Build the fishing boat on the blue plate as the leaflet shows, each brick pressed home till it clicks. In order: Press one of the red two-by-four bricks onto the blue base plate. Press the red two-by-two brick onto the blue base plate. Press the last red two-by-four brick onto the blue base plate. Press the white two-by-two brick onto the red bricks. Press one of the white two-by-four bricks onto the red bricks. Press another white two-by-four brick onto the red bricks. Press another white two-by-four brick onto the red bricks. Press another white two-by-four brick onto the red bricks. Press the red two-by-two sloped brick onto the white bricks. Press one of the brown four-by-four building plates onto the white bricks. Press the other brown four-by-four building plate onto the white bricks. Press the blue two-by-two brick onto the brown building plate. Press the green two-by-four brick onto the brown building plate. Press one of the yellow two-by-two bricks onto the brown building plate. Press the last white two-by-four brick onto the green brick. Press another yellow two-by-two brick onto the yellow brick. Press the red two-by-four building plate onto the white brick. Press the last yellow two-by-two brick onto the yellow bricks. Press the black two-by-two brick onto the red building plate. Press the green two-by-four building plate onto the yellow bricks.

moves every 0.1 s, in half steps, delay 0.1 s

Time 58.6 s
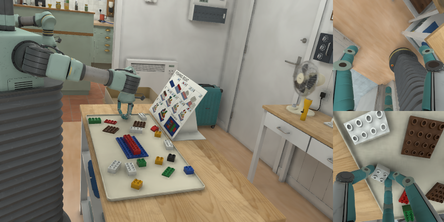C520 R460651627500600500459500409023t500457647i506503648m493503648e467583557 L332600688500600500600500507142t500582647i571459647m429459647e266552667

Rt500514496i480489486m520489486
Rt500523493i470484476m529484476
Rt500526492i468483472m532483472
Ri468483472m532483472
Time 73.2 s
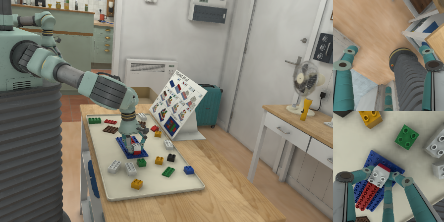C520 R480650531515599504410515458018t500459645i505501647m495501647e464567463 L332600688500600500600500507142t500582647i571459647m429459647e266552667

hold
hold
hold
hold
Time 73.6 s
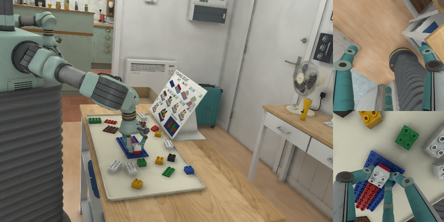C520 R480650531515599505410515458018t500459645i504502647m495502647e464566463 L333600688500600500600500507142t500582647i571459647m429459647e266552667

hold
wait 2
Rt500493500i501501498m499501498
Rt500490500i506504500m494504500
Rt500488499m494505500
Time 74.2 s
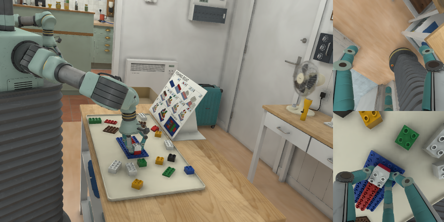C520 R480650531515599505410515458019t500458645i505502647m495502647e464566463 L332600688500600500600500507142t500582647i571459647m429459647e266552667

Rt500493500i506504500
Rt500502500i506505500m494505501
Rt500506501i506505500m493506501
Rt500506500i507506500m492506501
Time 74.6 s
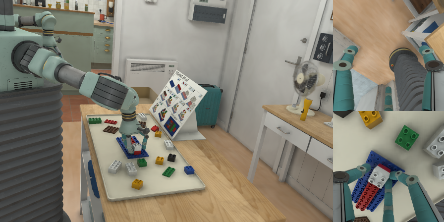C520 R480650531515599505410516458033t500448645i510505646m491505646e464566463 L332600688500600500600500507142t500582647i571459647m429459647e266552667

Rt500504500i507505502m491507502
Ri501500501m492505504
Ri497497501m496502503
Ri494495500m501497502
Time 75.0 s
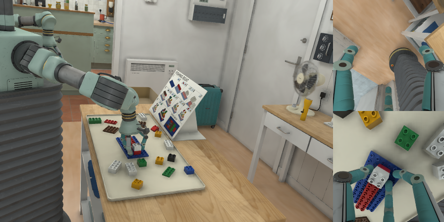C520 R480650530515599505410516458039t500455645i516511647m485510646e464566462 L332600688500600500600500507142t500582647i571459647m429459647e266552667

Ri494495499m506495499
Ri497498499m508493498
Rm509493497
R500488500i498500499m511492496
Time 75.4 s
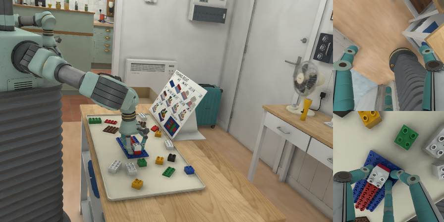C520 R480650531515599505410516458034t500455646i512506647m486508648e464566463 L332600688500600500600500507142t500582647i571459647m429459647e266552667

R501470502t500502500i497500498m512493494
R497448515500504500500t500504500
R490434539500508503500t500502500i499500500m501501498
R484434569501512504500i501500501m492506503
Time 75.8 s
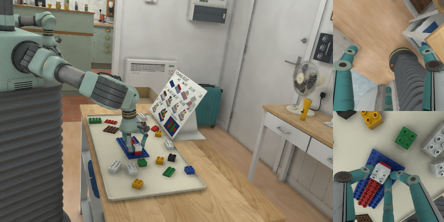C520 R480647531515599504410516459025t500456646i510506646m496502644e464565462 L333600688500600500600500507142t500582647i571459647m429459647e266552667

R480444602501518507500m490506504
R476462623500522510500t500499500m489507504
R475476634499524511500t500498500i501500500m496502501
R477486614499520508500t500497501m500499500
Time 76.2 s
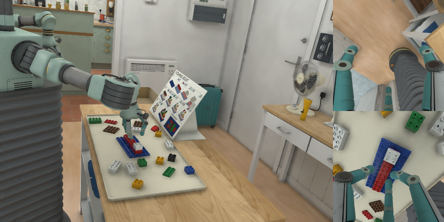C520 R477637545512599504406513467032t500456646i511507646m487508647e470570473 L332600688500600500600500507142t500582647i571459647m429459647e266552667

R486492571499514506500
Rm502498500
R497496503
hold
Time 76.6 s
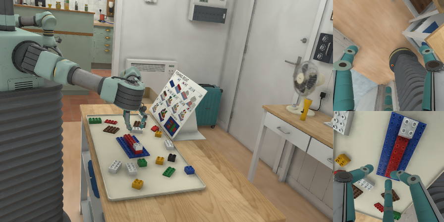C520 R475636560508600502403508476034t500453647i512507646m487507647e476575489 L333600688500600500600500507142t500582647i571459647m429459647e266552667

hold
hold
R497488515500502500500
R492480532500506503500
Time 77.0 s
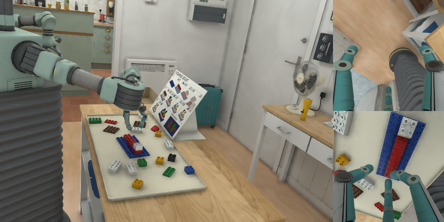C520 R475636560508600502403508477033t500453647i512507646m488507647e476575489 L332600688500600500600500507142t500582647i571459647m429459647e266552667

R486478563499512506500
R483486586499516508500
R480500612499520508500
R478516621499522508500
